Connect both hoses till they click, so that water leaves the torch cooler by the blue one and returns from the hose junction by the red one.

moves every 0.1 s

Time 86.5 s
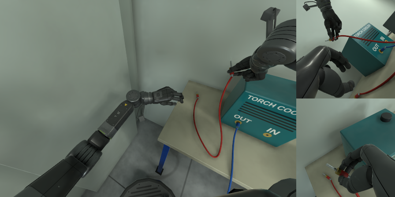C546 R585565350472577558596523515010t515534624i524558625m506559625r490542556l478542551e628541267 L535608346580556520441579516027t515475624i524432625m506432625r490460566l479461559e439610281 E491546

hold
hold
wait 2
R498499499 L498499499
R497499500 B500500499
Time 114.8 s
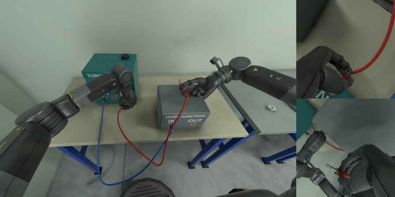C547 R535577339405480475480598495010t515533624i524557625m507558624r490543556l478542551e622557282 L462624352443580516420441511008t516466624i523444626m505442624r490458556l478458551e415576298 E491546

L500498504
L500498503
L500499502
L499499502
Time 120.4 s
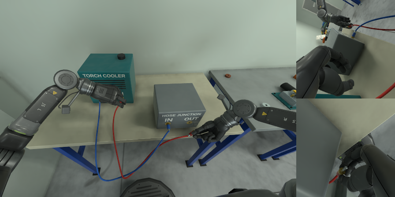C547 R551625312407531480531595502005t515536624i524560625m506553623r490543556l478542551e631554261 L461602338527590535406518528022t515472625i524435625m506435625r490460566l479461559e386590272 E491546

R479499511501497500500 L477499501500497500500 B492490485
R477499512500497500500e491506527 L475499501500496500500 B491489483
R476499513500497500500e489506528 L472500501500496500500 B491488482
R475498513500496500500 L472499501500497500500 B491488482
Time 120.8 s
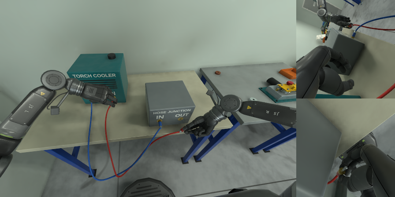C546 R543624317408531477531595504005t515536624i524560625m506553623r490543556l478542551e628557271 L452602339526590536404518524022t515472625i524435625m506435625r490460566l479461559e382588268 E491546

R475499512500496500500 L473499501500497500500 B491488483
R477499511500497500500 L475500500500497500500 B491489484
R478499510500497500500 L477500499500497500500 B492490485
R482499508 L480499499500497500500 B493492487
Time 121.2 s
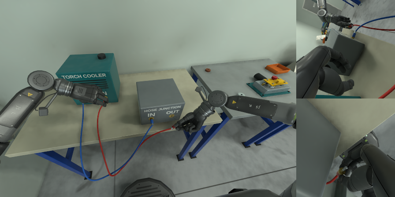C546 R532625322409531471531595505005t515536624i524560625m506553623r490543556l478542551e622561282 L440602339524590537404518519022t515472625i524435625m506435625r490460566l479461559e377587263 E491546

R485498506501498500500 L484499500 B495494490
R490499504 L488499500500499500500 B496496493
R494499502 L493499500500499500500 B498498496
hold
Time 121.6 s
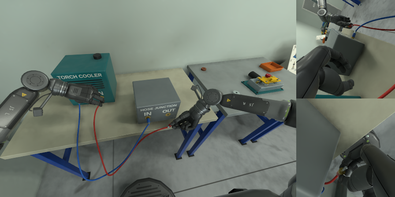C546 R529625323410531470531595506005t515536624i524560625m506553623r490543556l478542551e620562285 L436602339523590538403518517022t515472625i524435625m506435625r490460566l479461559e377586261 E491546

hold
R499499500
hold
hold
hold
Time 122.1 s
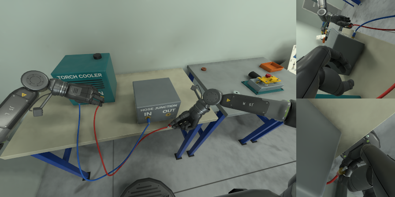C547 R529624323410531470531595506005t515536624i524560625m506553623r490543556l478542551e620562285 L436602339523590538403518517022t515472625i524435625m506435625r490460566l479461559e377586261 E491546

L506499497503505501500i500499500m500499500
L512500495507510503500
L519500493511515504500
L523499491514518506500
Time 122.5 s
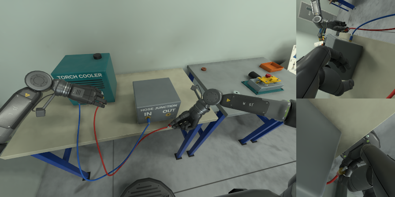C547 R529624323410531470531595506005t515536624i524560625m506553623r490543556l478542551e620562285 L440602338525588541405514527023t515472625i524434625m506434625r490460566l479461559e378587262 E491546

L525499490515520507500
L527499489515521507500
L528499489514521508500
L529499488513520508500
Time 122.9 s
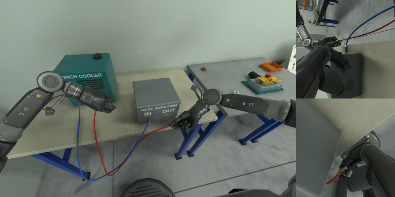C546 R529624323410531470531595506005t515536624i524560625m506553623r490543556l478542551e620562285 L452602334531580552419493558023t515472625i524434625m506434625r490460566l479461559e381588266 E491546

L529498488514520509500
L529498487513520509500
L529498487513521509500
L529497488513521510500
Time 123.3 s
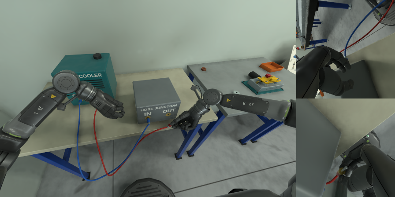C547 R529624323410531470531595506005t515536624i524560625m506553623r490543556l478542551e620562285 L465602330537573557441471575023t515472625i524434625m506434625r490460566l479461559e386587273 E491546

L528497489513520510500
L528497489512519510500
L527497489512520510500
L526497490512520511500
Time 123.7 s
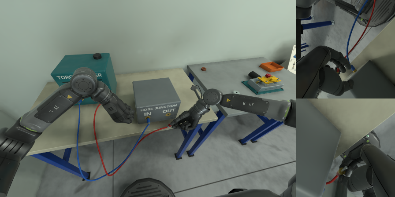C547 R529624323410531470531595506005t515536624i524560625m506553623r490543556l478542551e620562285 L477601325544568559470449581023t515472625i524434625m506434625r490460566l479461559e393585282 E491546

L524497490512520511500
L523497490511520511500
L522497491511520512500
L521497493511520512500
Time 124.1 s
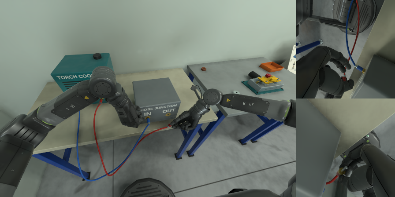C547 R529625323410531470531595506005t515536624i524560625m506553623r490543556l478542551e620562285 L488600322549566556504434575023t515472625i524434625m506434625r490460566l479461559e402580291 E491546

L520496493511521511500
Ri499492498 L519497494511521511500
L518497494511520512500e520475517
L516498495510520512500e518473515
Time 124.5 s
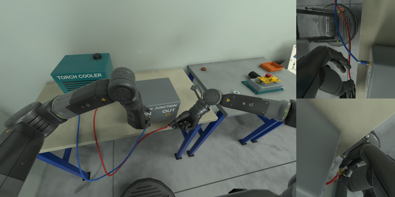C547 R528624323410531470531595506005t515536624i524559626m506553623r490543556l478542551e620562285 L496599319554567551536426557023t515472625i524434625m506434625r490460566l479461559e411573298 E491546

L515498496510521512500e517473513
L514499497509521511500e517468512
L512499498509521512500
L511499498509521512500e518472508
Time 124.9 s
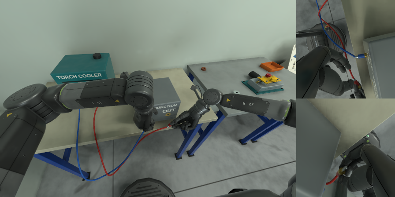C547 R528624323410531470531595506005t515536624i524559626m506553623r490543556l478542551e620562285 L502599318557569545560428535023t515472625i524434625m506434625r490460566l479461559e418560303 E491546

L511500499509521512500e517471507
L510501500509521511500e516475505
L509502500509522511500
L508501500509522511500
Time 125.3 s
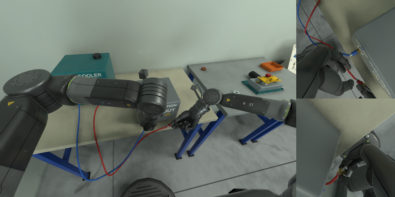C547 R528624323410531470530595506005t515536624i524559626m506553623r490543556l478542551e620562285 L507600318557574535579439500023t515472625i524434625m506434625r490460566l479461559e425551305 E491546

L507504501508522511500
L507505502508522511500
L506506502507522511500
L506507502507522511500
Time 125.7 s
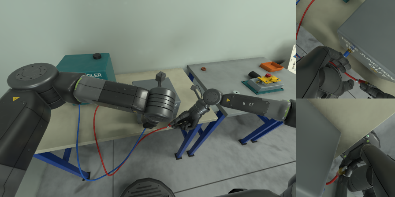C547 R528624323410531470531595506005t515536624i524559626m506553623r490543556l478542551e620562285 L511602319555580525583454467023t515472625i524434625m506434625r490460566l479461559e430547305 E491546

L506509502507522510500
L507510503508523510500e507501501
L507511503507523509500e505504501
L506512502506522509500
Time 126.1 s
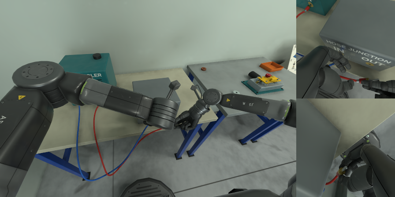C547 R528624323410531470530595506005t515536624i524559626m506553623r490543556l478542551e619562285 L513606320550585518574469440023t515472625i524434625m506434625r490460566l479461559e433546306 E491546

L506512502506521508500
L506511502505519507500
L505510501504514505500
Rt503507498i498491497 L503507500502509504500
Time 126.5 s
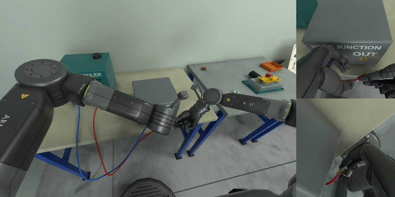C547 R528624323410531470530595506005t515536624i524559626m506553623r490543556l478542551e620561285 L516612321544589510555482418023t515472625i524434625m506434625r490460566l479461559e434545306 E491546

L501503499501505502500
hold
L499499499
hold
hold
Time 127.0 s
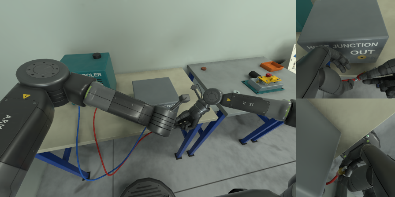C547 R528624323410531470531595506005t516536624i524559626m506553623r490543556l478542551e620561285 L517613320542590509551484416023t515472625i524434625m506434625r490460566l479461559e435545306 E491546

L501502500e503507500
L503507500e502513501
L505511500501500499500e503521501
L506515500e503530500
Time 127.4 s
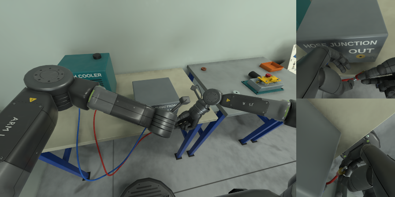C547 R528624323410531470531595506005t516536624i524559626m506553623r490543556l478542551e619562285 L518616321543590509551484416023t515472625i524434625m506434625r490460566l479461559e435551306 E491546

L507514501501499499500e504530499
L506516501e505532497
L506514500e504527497
L505511500e504520497
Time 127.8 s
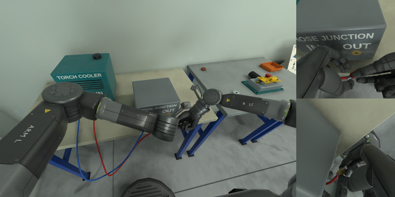C547 R528625323410531470530595506005t516536624i524559626m506553623r490543556l478542551e619562285 L521623322543590510552484416023t515472625i524434625m506434625r490460566l479461559e437563305 E491546

L503509500e504515498
L502506500e502513498
hold
hold
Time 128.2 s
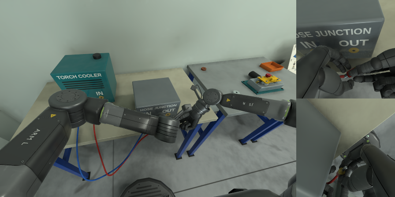C547 R528624323410531470531595506006t516536624i524559626m506553623r490543556l478542551e619562285 L522626322543590510552484416023t515472625i524434625m506434625r490460566l479461559e437568304 E491546

hold
L499500499t500496500i500503500m500503500e500505499
Lt500494500i500505500m500505500e499508498
Lt500494500i500505500m500505500
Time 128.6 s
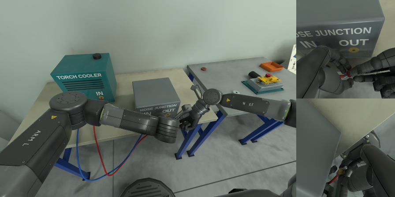C547 R528624323410531470530595506006t516536624i524559626m506553623r490543556l478542551e619562285 L522626322544589510552484416015t515468625i524438625m506438625r490460566l479461559e437570304 E491546

Lt500494500i500505500m500505500
Lt500494500i500505500m500505500
Lt500499500i500506500m500505500
Li499501499m500505500
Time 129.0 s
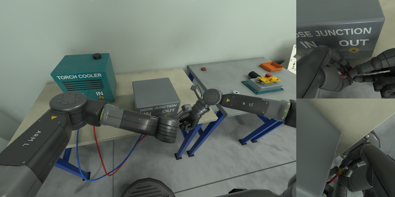C547 R528625323410531470531595506006t516536624i524559626m506553623r490543556l478542551e619562285 L522626322543590510552484416008t514466625i525441626m506443626r490460566l479461559e437570304 E491546

Li499500499m500506500
Lt501497499i499501499m500503500
Lt501488497i499507499m500503498r500500499l500500499
Lr500500498
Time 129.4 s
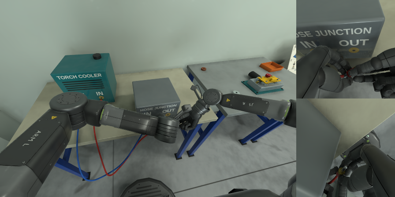C547 R528624323410531470530595506006t516535624i524559626m506553623r490543556l478542551e619562285 L522627322543590510552484416004t514463625i524442626m507446626r490460566l478461559e437570304 E491546

Lt500497499i500502499m500501499r500500499
Lt501505501i500498499m500499501r500500501l500500501
Rm500499500 Lt501506501i500497499m500498501
Lt501506501i500496500m500497501
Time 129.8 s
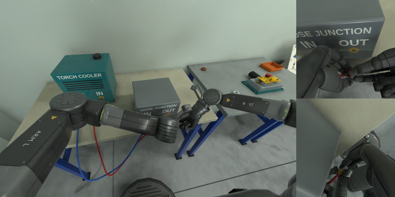C547 R528624323410531470530595506006t516535624i524558626m506553623r490543556l478542551e619562285 L522627322544589510552484416008t514466625i524440625m507445626r490460566l478461559e437570304 E491546

Lt501504500i500496500m500497500
Rt501508498 Lt501505500i500494501m500493500
Lt501502499i500497500m500493499
Li500501500
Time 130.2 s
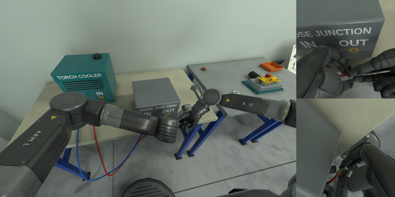C547 R528625323410531470531595506005t516535624i524558626m506552623r490543556l478542551e619562285 L522626322544589510552484416019t515471625i524435626m507438626r490460566l478461560e437570304 E491546

Li500502500
Lt500499500
L499498499e499505499
L498497498e498507498
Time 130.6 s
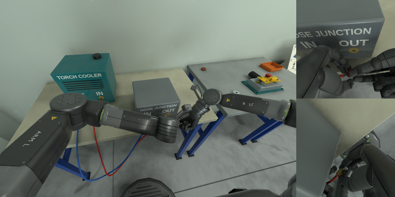C547 R528624323410531470530595506005t515535624i524558626m506552623r490543556l478542551e619562285 L522626322543589510552484416019t515470624i524437626m507436625r490460566l478461560e437571304 E491546

L498497498e499504499
Le500501500
hold
hold
Lt500497500i500503500m500503500
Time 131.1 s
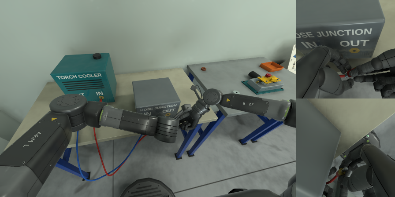C547 R528624323410531470530595506005t515535624i524558626m506552623r490543556l478542551e619562285 L522626322543589510552484416018t515470624i524437626m507436625r490460566l478461560e436572303 E491546

Lt500495500i500506500m500505500
Lt500495500i500506500m500505500
Lt500495500m500505500
Lt500500499i500501499m500505500
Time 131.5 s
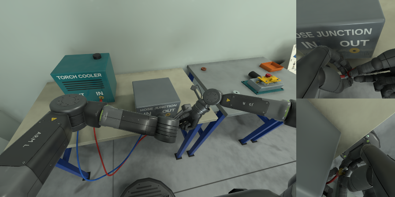C547 R528624323410531470531595506005t515535624i524558626m506552623r490543556l478542551e619562285 L522626322543589510552484416010t515466625i524440626m507442626r490460566l478461560e436572303 E491546

Lm500503500
Lt501490497i499507498m499503498r500500499l501500499
Lt502481494i498511497m499505496r500500497l501500497
Lt503476492i497513496m499508495
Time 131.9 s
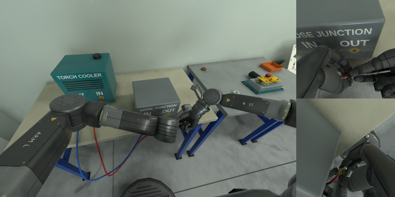C547 R528624323410531470530595506005t515535624i524558626m506552623r490543556l478542551e619562285 L522626322543590510552484416006t514464624i524441626m506444625r490460565l479461558e436572303 E491546

Lt503482494i498511496r500500497l501500497
Lt503486496i498510497m500506498r500500497l501499497
Lr500500497
Lt503486495r500500497l500500498
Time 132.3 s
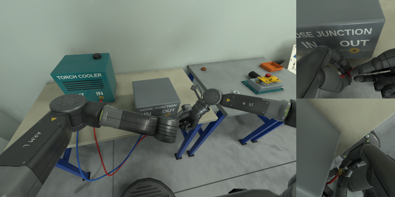C547 R528624323410531470530595506005t515535624i524558626m506552623r490543556l478542551e619562285 L522626322543589510552484416006t514463624i524441626m507444625r490460561l479460555e436572303 E491546

Lt503485495m499507497r500500497l500500498
hold
Rt502506498i499494498 Lt503482494i498512496m499508496r500499498l500499498
Rt501502499i500498499 Lt503480493i498513496m499509496
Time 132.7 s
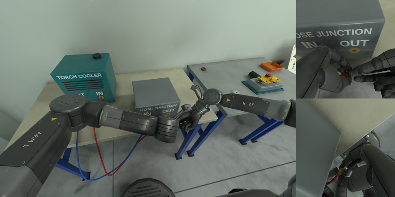C547 R528624323410531470530595506005t515535624i524558626m506552623r490543556l478542551e619562285 L522626322543589510552484416005t513463624i524441626m506444625r491460558l479460552e436572303 E491546

Rt500499500i500501500 Li497513495r499499499l500499499
Rt500499500i500501500m500502500 Lt504480492r499499499l500499499
Rt500498500i500502500m500503500 Li497514495m500510495
Rt500498500i500502500m500503500
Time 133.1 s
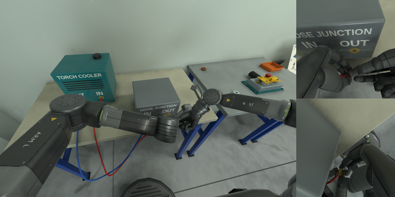C547 R528624323410531470530595506009t515533624i524560626m506554623r490543556l478542551e619562285 L522626322544589510552484416005t513463624i524442626m506444625r490459557l478459551e436572303 E491546

Rt500495500i500505500m500508501r500499501l500499501 Lr500499499
Rt500495500i500506500m500510501r500499502l500500503
Ri500504500m500509502r500498506l500499504
Rm500505501r500499504l501498506
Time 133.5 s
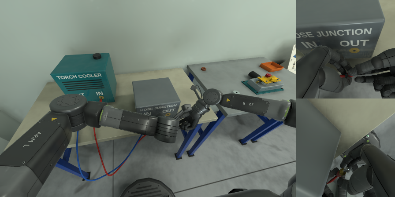C547 R528624323410531470530595506021t515528624i524566626m506563624r490542557l478542553e619562285 L522626322544589510552484416005t513463624i525442626m506444625r490458556l478459551e436572303 E491546

R500499499r500497504
R504497498r500498503l500500502
R510495498r500499503l500500502
R516493497
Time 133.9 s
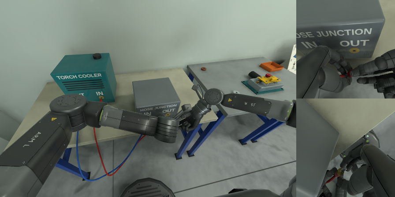C547 R530624323410531470530595506024t515527624i524566626m506566625r490539563l478540558e621561283 L522626322543589510552484416005t513463624i525442626m506444625r490458556l478459551e436572303 E491546

R519492496r500500502
R519490494r500501501l501499501
R518487492500499500500r500501501 L499499499500499499500
R515485489r500501501 L500498499498496498500e501509497
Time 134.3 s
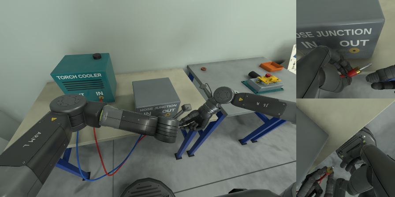C547 R538620321410531470530595506024t515527624i524566626m506566625r490540565l479539560e624559277 L522626322544589510552484416005t513463624i525442626m506444625r490458556l478459551e436572303 E491546

R511483487501498501500 L500497499495493497500
R509482486 L501497499493490496500
R509483486501498501500 L501497499492487495500
R509484488 L501497499490485494500
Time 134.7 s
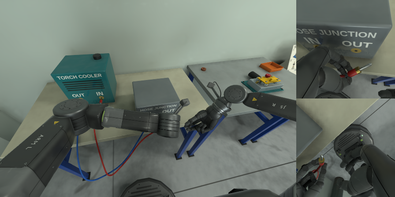C546 R543613316410530468529595508024t515527624i524566626m506566625r490540566l479539560e628556269 L523625322547588508562474426005t513463624i525442626m506444625r490458556l478459551e437577302 E491546

R508486490 L501497499490484493500
R505489492500499501500 L501498497490484492500e505507498
R503492494 L502498496490484492500e504500501
L502499495490484492500e503496502
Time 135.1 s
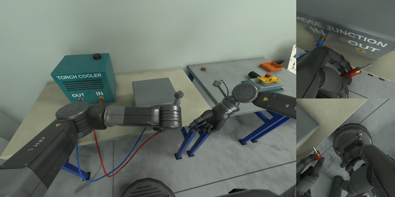C546 R546609312410529468528596509024t515527624i524566626m506566625r490540566l479539560e629554264 L524624321554584507572459444005t513463624i525442626m506444625r490458556l478459551e439579302 E491546

L503498494490484492500e502494502
L502499493490484492500e501495501
R499499499 L502500494490484492500e499501500
L502500495490484491500e497499500
